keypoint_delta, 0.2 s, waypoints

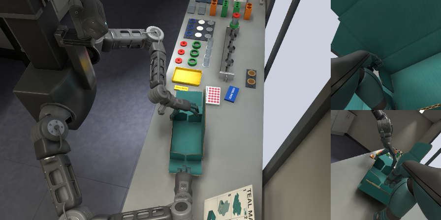R 40 1043 380, 4 94 35, 10 -35 93, 65, tips 15 7 124, 21 87 125, 4 88 125, -12 89 122. L 73 1097 743, 12 99 0, -99 12 -9, 96, tips 18 21 118, 21 -114 119, 4 -113 121, -13 -116 116. Base. Camera 1178, -2 81 58, 100 2 0

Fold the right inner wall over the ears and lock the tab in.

R496538463502497541502465535t500499500i500501500m500500500r500499500 L504510501487496500489507499t500499501i500500500m501508504r500500500 B500500500
